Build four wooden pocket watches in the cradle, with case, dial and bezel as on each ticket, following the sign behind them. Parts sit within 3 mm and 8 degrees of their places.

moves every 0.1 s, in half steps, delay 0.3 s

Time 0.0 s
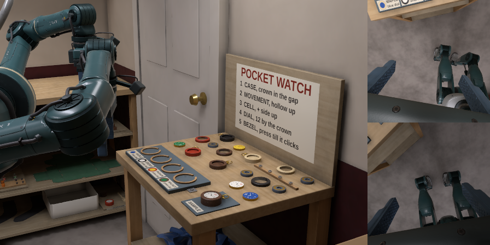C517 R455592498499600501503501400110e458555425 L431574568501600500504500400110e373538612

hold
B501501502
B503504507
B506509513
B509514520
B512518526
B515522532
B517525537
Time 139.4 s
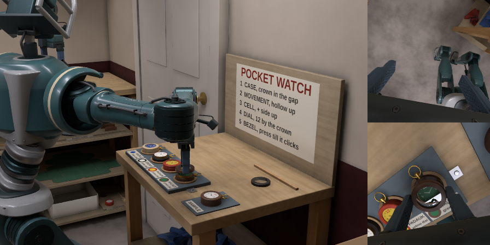C517 R501634561499600500507500400057e496572486 L377574670501600500570500429110e305538663

R501504502
R501506502
R500510500
R500514500
R500516500
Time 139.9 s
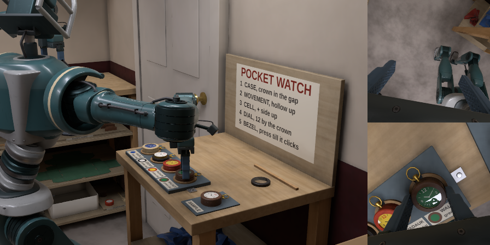C517 R501638561499600500507500400057e497573487 L377574670501600500570500429110e305538663

R500516500
hold
hold
R500506500
R500502500500500500510
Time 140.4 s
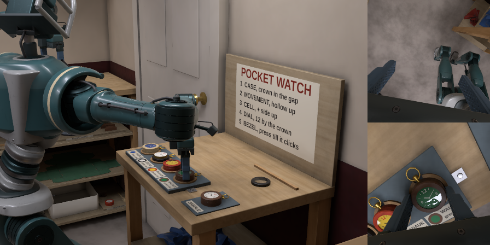C517 R501638561500600500507500400057e497573487 L377574670501600500570500429110e305538663

R500500500500500500509
hold
hold
R500496500
R500486500
R506476501
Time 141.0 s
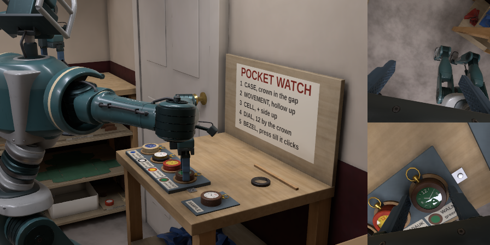C517 R501638561500600500507500400066e497573487 L377574670501600500570500429110e305538663

R528476500500500500503
R557478497
R583484496
R600490495
R606496496e516488526
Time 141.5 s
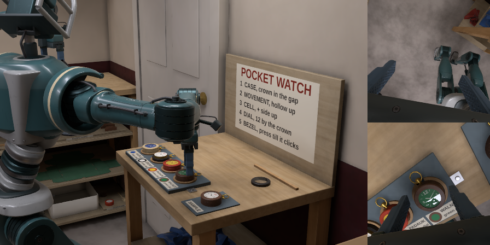C517 R506634561500600500507500400069e496572486 L377574670501600500570500429110e305538663

R606500496e520484530
R607502494e524484538
R606506496
R600508495
R590512496
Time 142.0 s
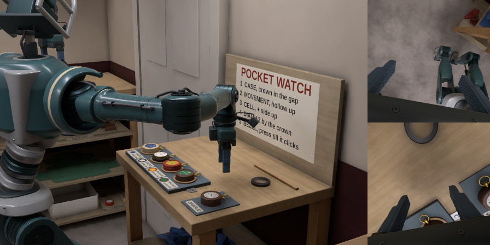C517 R534632560500600500507500400069e500570492 L377574670501600500570500429110e305538663

R568514498
R546514499
R523508499
hold
hold
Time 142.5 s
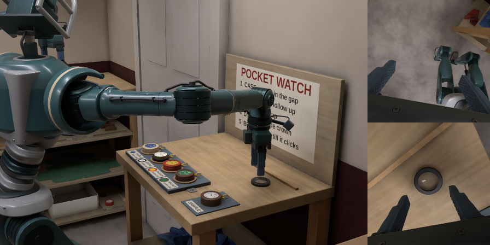C517 R557635559500600500507500400069e506568503 L377574670501600500570500429110e305538663

R500518500
R500536500
R500540500
R500532500
R500522500
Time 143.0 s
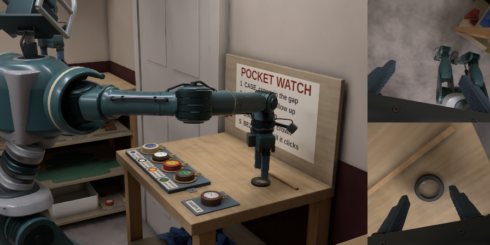C517 R559638559500600500507500400069e507568505 L377574670501600500570500429110e305538663

R500512500500500500477
hold
hold
hold
R500498500
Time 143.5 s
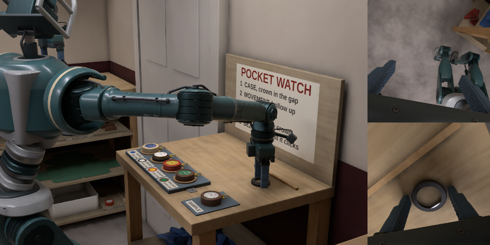C517 R559644559500600500507500400060e508570507 L377574670501600500570500429110e305538663

R500488500
R497474503
R482456510
R463446521
R435450538
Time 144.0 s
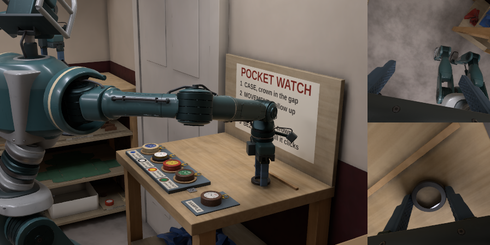C517 R558642559500600500507500400057e508570506 L377574670501600500570500429110e305538663

R416460552e494484489
R407470557e498480501
R402480558
R399486560
R401488562
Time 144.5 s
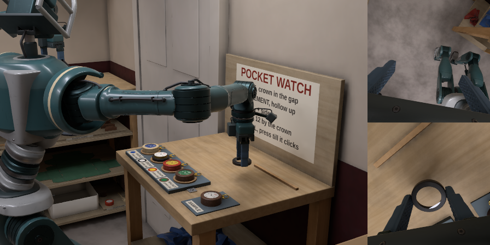C517 R543630569501600500507500400057e506567503 L377574670501600500570500429110e305538663

R399494560
R399498560
R399500560e515480555
R402502561e514478564
R408506555e512486571
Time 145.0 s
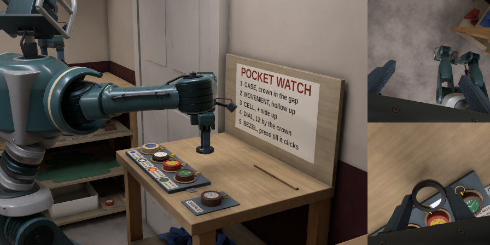C517 R514627585500600500507500400057e508564509 L377574670501600500570500429110e305538663

R417508551e509490568
R438508538e505492556
R456510526e502496543
R479508512
R495502504
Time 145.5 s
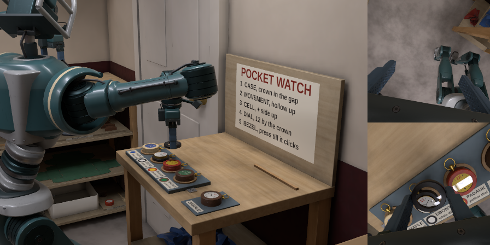C517 R489628600500600500507500400057e511559527 L377574670501600500570500429110e305538663

R500500500
hold
hold
R492504499
R480510498
R479518499
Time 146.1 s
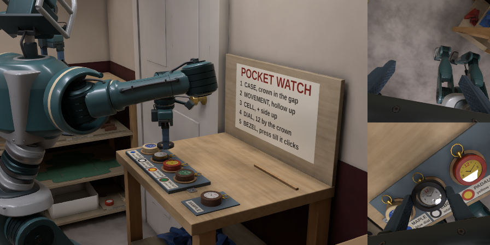C517 R485629602499600500507500400057e511559533 L377574670501600500570500429110e305538663

R484522500
R492524499
R497522500
R500518500
R500514500
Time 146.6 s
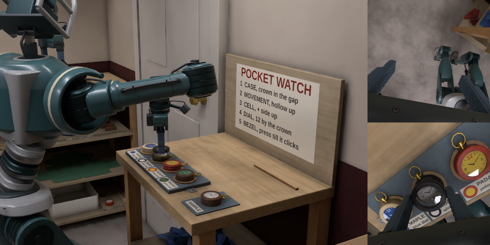C517 R481633602500600500507500400057e512560535 L377574670501600500570500429110e305538663

R500510500
R502506499
R502506499
R500510500
R500514500
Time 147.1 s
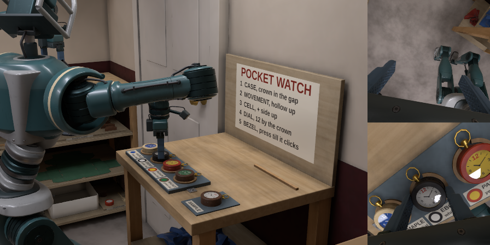C517 R481638601499600500507500400057e512562536 L377574670501600500570500429110e305538663

R500516500
R500516500
hold
hold
hold
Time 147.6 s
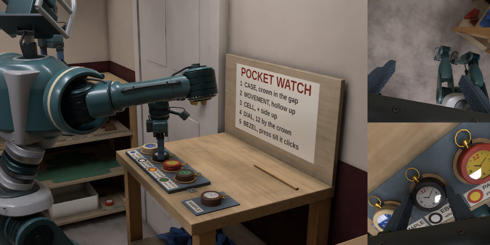C517 R481638601500600500507500400057e512563536 L377574670501600500570500429110e305538663

R500508500
R500502500501500502510
R500500500501500502509
R500500500500500500500
hold
R498498501
R500486500
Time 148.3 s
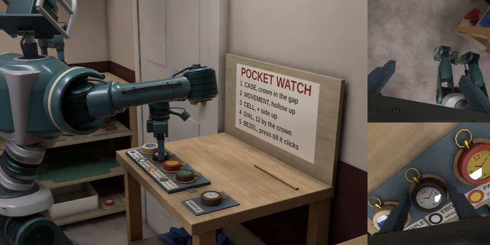C517 R481638601499600500507500400066e512563536 L377574670501600500570500429110e305538663

R502470499500500500540
R504448489500500500540
R508428475500500500540e492466460
R521422447500500500535
R529424419
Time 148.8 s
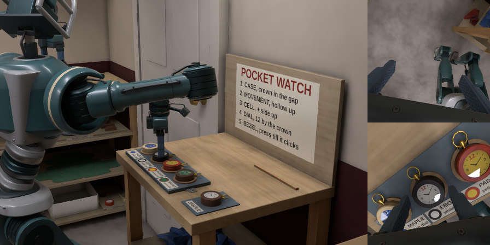C517 R481632601499600500507500400074e512560533 L377574670501600500570500429110e305538663

R536440400
R540456389
R541470383
R542478382
R544488380
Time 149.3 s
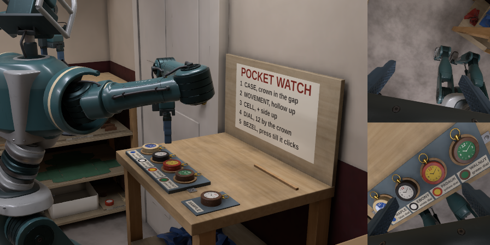C517 R490613579499600501507501400109e506560504 L377574670501600500570500429110e305538663

R544496380
R540502386e422568425
R538506398e432560447
R530510423e448538465
R521512447e462516477
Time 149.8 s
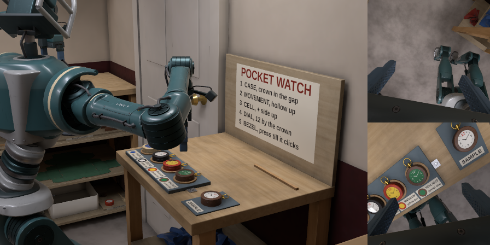C517 R502610547499600501507501400109e486578476 L377574670501600500570500429110e305538663

R511508473
R502504490
hold
hold
hold
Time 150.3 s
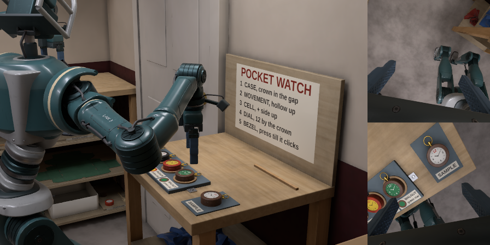C517 R506612534500600501507501400109e477583470 L377574670501600500570500429110e305538663

hold
hold
hold
hold
hold
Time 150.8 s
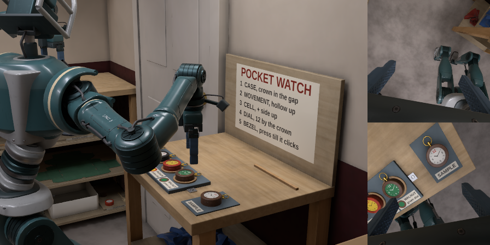C517 R506612534500600500507500400109e477583470 L377574670501600500570500429110e305538663

hold
hold
hold
hold
hold
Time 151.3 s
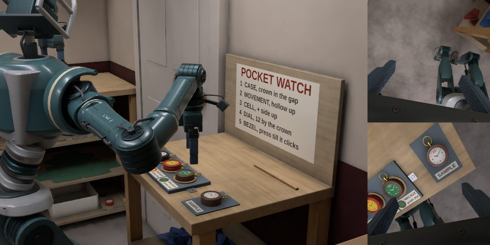C517 R506612534500600500507500400109e477583470 L377574670501600500570500429110e305538663

done
